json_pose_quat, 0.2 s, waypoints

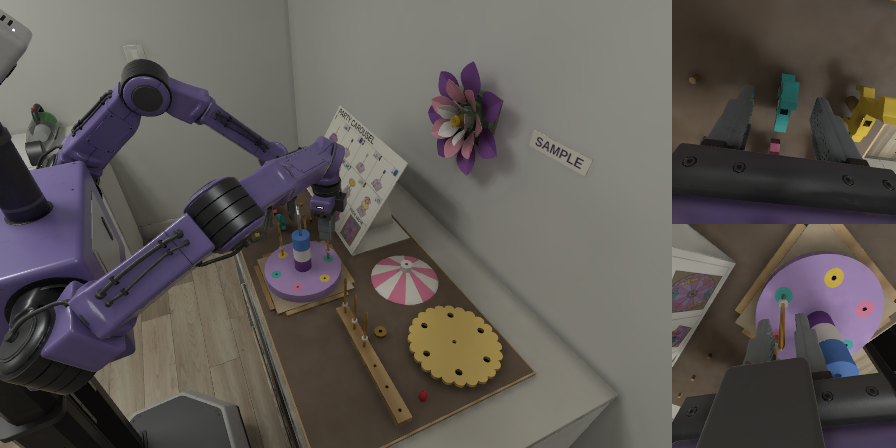R 590 -19 141, 0 0 -100, -68 -73 0, 24. L 536 195 51, 0 0 -100, -100 8 0, 57. Camera 280 -686 755, 35 70 -63, 89 -45 -1
{"right": {"position": [0.590, -0.019, 0.141], "rotation": [0.001, 0.931, -0.366, 0.002], "gripper": 0.024}, "left": {"position": [0.536, 0.195, 0.051], "rotation": [0.001, -0.680, 0.733, 0.000], "gripper": 0.057}}

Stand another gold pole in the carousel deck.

{"right": {"position": [0.590, -0.019, 0.163], "rotation": [0.001, 0.930, -0.366, 0.002]}, "left": {"position": [0.536, 0.196, 0.051]}}
